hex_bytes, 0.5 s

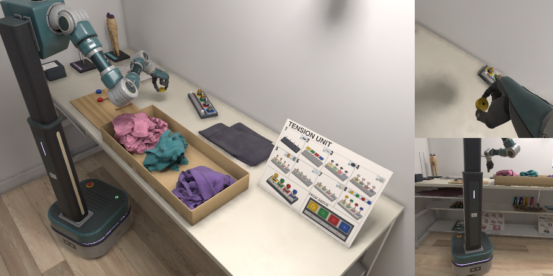R -247 920 1661, -1 100 -1, 89 1 46, 14, tips 15 27 124, 15 68 125, 7 45 62, -10 43 56, -22 41 51. Base. Camera 1827, 0 60 80, 100 0 0

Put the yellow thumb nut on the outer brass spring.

772D907F97F980D5CDFFF800800800800800800800800800800800800800800800800800800
